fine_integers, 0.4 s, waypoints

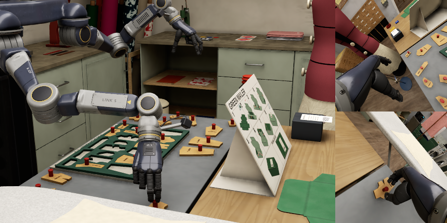R 667 -372 52, 0 0 -100, 34 -94 0, 31, tips 15 24 125, 23 70 126, 6 70 126, -10 40 66, -21 39 60. L 458 502 289, 0 0 -100, -100 0 0, 96, tips 15 12 123, 23 -106 124, 6 -106 125, -10 -40 66, -21 -39 60. Base. Camera 1099 -1389 612, -35 89 -29, 93 36 -1
66718,-37245,5222,30935,5427,52,3051,1488,2404,12456,2340,6957,12589,600,6953,12556,-959,4023,6594,-2101,3924,5958,45823,50167,28880,22200,-22192,-10,9600,1506,1229,12299,2325,-10552,12430,591,-10614,12531,-973,-4024,6626,-2144,-3910,5980,0,0,0

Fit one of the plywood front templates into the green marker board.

66740,-37269,3593,30936,5429,46,1409,1497,3231,12460,2345,5918,12601,599,6059,12564,-961,4026,6547,-2080,3926,5969,45825,50181,28872,22198,-22190,-9,9600,1502,1195,12310,2312,-10562,12425,598,-10616,12531,-976,-4049,6639,-2126,-3953,6071,-2,1,0
